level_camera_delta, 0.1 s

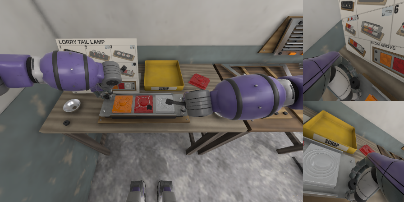R 154 452 278, -1 100 -1, 35 1 94, 33, tips 15 22 124, 24 69 126, 6 70 125, -10 42 60. L -238 453 355, 0 100 0, 94 0 -34, 29, tips 15 -23 123, 24 -67 125, 5 -68 124, -10 -43 56. Base. Head 0 54. Camera 511, 0 81 58, 100 0 0

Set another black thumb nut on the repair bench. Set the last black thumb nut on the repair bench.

R500500500500559499501t500501500i500501500m500501500r500499505 L500499500500555500502t500500500i500498500m501498501r500501504 B500500500 E500499
